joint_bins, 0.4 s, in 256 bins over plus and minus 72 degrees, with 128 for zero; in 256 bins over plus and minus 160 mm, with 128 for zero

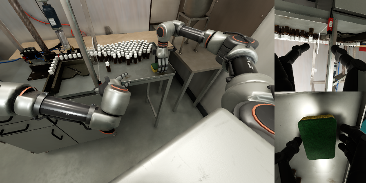R joints 83 61 -84 69 -93 88 24, 598 -492 892, 0 0 -100, -96 28 0, 80, tips 0 -50 145, 23 48 147, 0 48 147, -23 48 147. L joints 94 -1 -112 121 32 -100 34, 521 -108 977, 84 -9 -53, 9 100 -2, 45, tips 0 32 145, 23 -103 129, 0 -31 147, -23 -99 132. Torso joints 644. Camera 117 -39 1371, 56 -33 -76, -50 -86 0

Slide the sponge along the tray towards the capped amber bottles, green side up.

129 128 128 128 128 130 128 163 128 128 128 128 128 128 128 128 128 128 128 128 128 128 128 128 128 128 128 92 128 128 128 128 128 128 128 128 128 128 128 128 128
